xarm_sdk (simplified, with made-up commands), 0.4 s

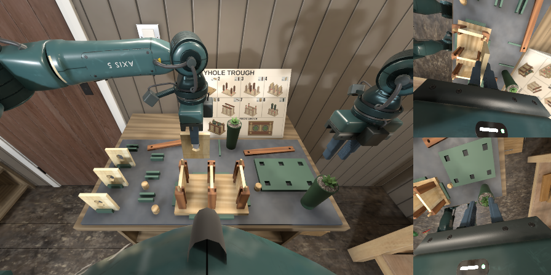R 378 -325 230, -1 0 -100, 0 -100 0, 28. L 422 31 244, 0 -1 -100, 100 1 0, 8. Base. Head 0 45. Camera 111 0 555, 71 0 -71, 0 -100 0
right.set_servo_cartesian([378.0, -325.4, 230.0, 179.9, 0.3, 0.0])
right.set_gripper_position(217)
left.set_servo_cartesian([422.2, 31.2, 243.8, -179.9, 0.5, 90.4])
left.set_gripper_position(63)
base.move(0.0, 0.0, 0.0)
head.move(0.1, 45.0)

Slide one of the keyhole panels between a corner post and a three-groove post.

right.set_servo_cartesian([377.7, -325.5, 230.1, 179.8, 0.3, 0.1])
left.set_servo_cartesian([421.6, 31.1, 229.6, -179.9, 0.5, 90.4])
left.set_gripper_position(1)
base.move(-0.2, 0.2, 0.0)
